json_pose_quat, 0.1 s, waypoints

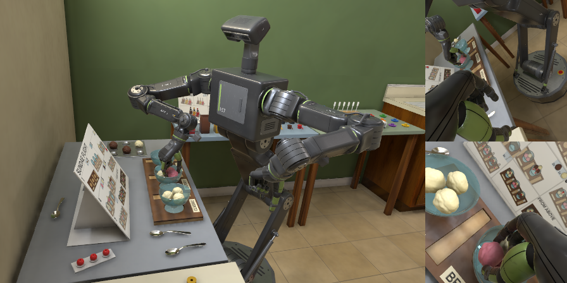R 315 -85 91, -18 1 -98, 98 -10 -18, 24, tips 16 20 125, 15 72 125, 7 45 63, -11 43 56, -22 42 51. L 333 418 232, 0 0 -100, 41 91 0, 28, tips 15 -17 124, 16 -77 125, 6 -44 74, -10 -40 66, -21 -39 59. Base. Camera 989 891 722, -62 -69 -38, -76 64 8
{"right": {"position": [0.315, -0.085, 0.091], "rotation": [0.063, -0.741, -0.666, 0.061], "gripper": 0.024, "thumb": [0.016, 0.020, 0.125], "index": [0.015, 0.072, 0.125], "middle": [0.007, 0.045, 0.063], "ring": [-0.011, 0.043, 0.056], "little": [-0.022, 0.042, 0.051]}, "left": {"position": [0.333, 0.418, 0.232], "rotation": [0.002, 0.208, 0.978, -0.001], "gripper": 0.028, "thumb": [0.015, -0.017, 0.124], "index": [0.016, -0.077, 0.125], "middle": [0.006, -0.044, 0.074], "ring": [-0.010, -0.040, 0.066], "little": [-0.021, -0.039, 0.059]}, "base": [0.000, 0.000, 0.000]}

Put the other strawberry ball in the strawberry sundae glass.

{"right": {"position": [0.317, -0.087, 0.077], "rotation": [0.063, -0.741, -0.666, 0.059], "gripper": 0.009, "thumb": [0.016, 0.032, 0.123], "index": [0.016, 0.061, 0.123], "ring": [-0.010, 0.042, 0.057], "little": [-0.022, 0.042, 0.050]}, "left": {"position": [0.333, 0.417, 0.233], "gripper": 0.029, "index": [0.015, -0.077, 0.125]}}
